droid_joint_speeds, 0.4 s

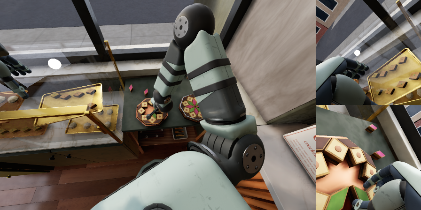R joints 127 9 18 135 31 40 15, 418 -194 25, -1 -5 -100, 100 -9 -1, 15, tips 13 20 104, 13 58 105, 5 37 62, -8 34 55. L joints 163 30 54 105 66 -26 -19, 471 167 392, 0 0 -100, -100 0 0, 81, tips 13 10 103, 18 -89 104, 3 -89 105, -11 -90 102. Torso joints 837. Base. Head -30 58. Camera 115 -34 615, 46 -26 -85, -50 -87 0

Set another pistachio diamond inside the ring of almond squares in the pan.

[0.25, 0.57, -0.21, -0.21, -0.51, -0.35, -1.23, 0.74, 0.000, -0.007, 0.000, 0.000, 0.009, 0.000, 0.000, 0.000, 0.000, 0.000, 0.000, 0.000, -0.01, -0.01, 0.00, -0.01, 0.00, 0.00, 0.00, 0.00, 0.000, 0.000, 0.000, 0.000, 0.000, 0.000, 0.000, 0.000, 0.000, 0.000, 0.000, 0.000, 0.001, 0.000, 0.000, 0.000, 0.00, 0.00]
